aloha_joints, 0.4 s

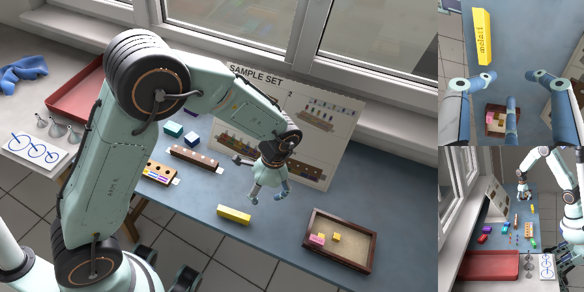R joints 38 16 112 7 45 -21, 319 -271 80, -5 -1 -100, 93 -38 -4, 57, tips 0 -36 147, 31 18 147, -32 18 147. Torso joints 153. Base. Camera -130 -317 830, 57 24 -78, 41 -91 2
[0.664, 0.287, 1.956, 0.120, 0.779, -0.358, 0.40, 0.000, -0.036, 0.147, 0.031, 0.018, 0.147, -0.032, 0.018, 0.147, 0.153, 0.000, 0.000, 0.000]

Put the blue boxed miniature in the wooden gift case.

[0.444, 0.212, 2.047, 0.095, 0.740, 0.095, 0.40, 0.000, -0.036, 0.147, 0.031, 0.018, 0.147, -0.032, 0.018, 0.147, 0.153, 0.000, 0.000, 0.000]
